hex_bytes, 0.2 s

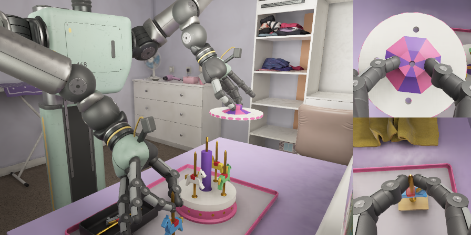R -10 249 408, 64 58 -51, -61 -2 -79, 1, tips 0 -12 145, 23 94 137, 0 7 147, -23 92 137. L 168 130 730, 50 81 -30, -58 5 -81, 26, tips 0 23 144, 23 -89 140, 0 -21 146, -23 -77 145. Camera 373, 0 23 97, 100 0 0

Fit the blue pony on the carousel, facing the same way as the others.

8118037ED800800800FF18008008008008008008007E97F48007E6802800800800800800800E8C800800800800800800800800800800800800
